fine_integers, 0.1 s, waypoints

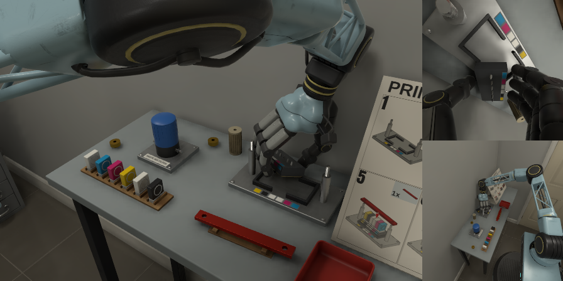R 601 -422 47, -4 28 -96, -60 76 25, 66, tips 0 -46 176, 30 44 178, 0 44 178, -30 44 178. Camera -22 -605 536, 71 42 -56, 47 -88 -6
60067,-42235,4684,-9729,28990,4348,6628,0,-4577,17623,3034,4379,17806,0,4381,17805,-3034,4374,17832

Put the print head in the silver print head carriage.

60052,-42235,4136,-9709,29003,4275,6671,0,-4624,17627,3034,4415,17810,0,4419,17809,-3034,4317,17834
